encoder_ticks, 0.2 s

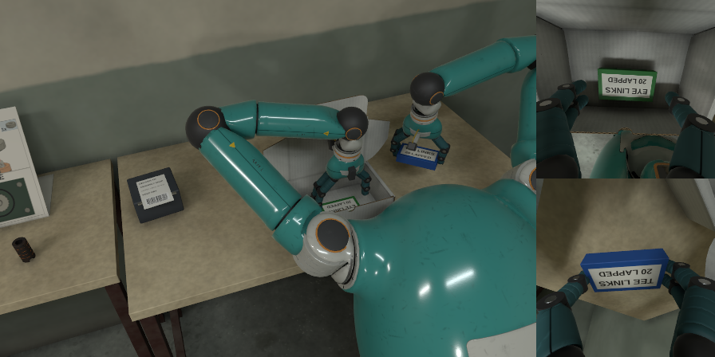R joints 155 68 -86 134 115 -94 51, 361 -139 110, 21 -20 -96, 71 71 0, 94, tips 0 -56 146, 12 55 147, -12 55 147. L joints 146 66 -80 140 -66 82 14, 322 93 67, 11 0 -99, 0 -100 0, 110, tips 0 65 146, 12 -61 147, -12 -62 147. Torso joints 322. Base. Camera -431 458 837, 74 -18 -65, -28 -96 -6
3810,2816,1072,3572,3360,975,2626,94,0,-56,146,12,55,147,-12,55,147,3709,2799,1141,3640,1296,2985,2207,110,0,65,146,12,-61,147,-12,-62,147,322,0,0,2048

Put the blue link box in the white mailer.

3807,2797,1087,3567,3356,981,2589,79,0,-24,143,12,30,146,-12,27,145,3747,2850,1180,3611,1376,3036,2151,111,0,64,146,12,-63,147,-12,-63,147,322,0,0,2048
